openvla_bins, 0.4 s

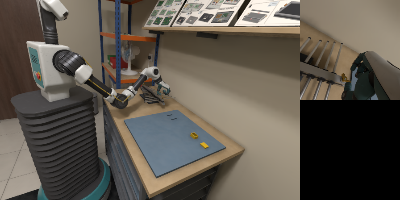R 104 -34 1106, -7 90 43, 96 -6 27, 18, tips 17 24 106, 17 70 108, 6 44 74, -10 40 66, -21 40 59. Base. Camera 542, 9 -90 -42

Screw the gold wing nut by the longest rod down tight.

128 122 126 128 127 131 48 128 128 128 128 128 128 128 128 128 128 128 128 128 128 128 128 128 128
